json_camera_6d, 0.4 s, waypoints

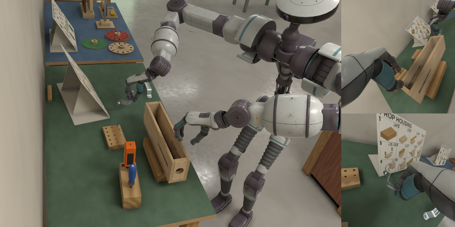R -205 -84 1708, -18 84 52, -91 -35 24, 1, tips 22 47 153, 30 69 155, 5 69 154. L 67 96 1240, -33 71 62, 90 43 -2, 31, tips 21 -32 153, 30 -84 155, 6 -83 154. Base. Camera 1888, 13 -79 -60
{"right": {"position": [-0.205, -0.084, 1.708], "rotation": [-0.383, 0.427, -0.819, -0.906, -0.347, 0.243], "gripper": 0.001, "thumb": [0.022, 0.047, 0.153], "index": [0.030, 0.069, 0.155], "middle": [0.005, 0.069, 0.154]}, "left": {"position": [0.067, 0.096, 1.240], "rotation": [0.278, -0.550, 0.788, 0.901, 0.433, -0.015], "gripper": 0.031, "thumb": [0.021, -0.032, 0.153], "index": [0.030, -0.084, 0.155], "middle": [0.006, -0.083, 0.154]}, "base": [0.000, 0.000, 0.000]}

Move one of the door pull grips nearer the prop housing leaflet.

{"right": {"position": [-0.191, -0.061, 1.767], "rotation": [-0.521, 0.407, -0.750, -0.839, -0.405, 0.363], "gripper": 0.000, "thumb": [0.024, 0.071, 0.145], "index": [0.029, 0.054, 0.149], "middle": [0.006, 0.061, 0.150]}, "left": {"position": [0.067, 0.097, 1.240], "rotation": [0.277, -0.549, 0.788, 0.902, 0.432, -0.016], "gripper": 0.031, "thumb": [0.021, -0.032, 0.153], "index": [0.030, -0.084, 0.155], "middle": [0.006, -0.083, 0.155]}, "base": [0.000, 0.000, 0.000]}
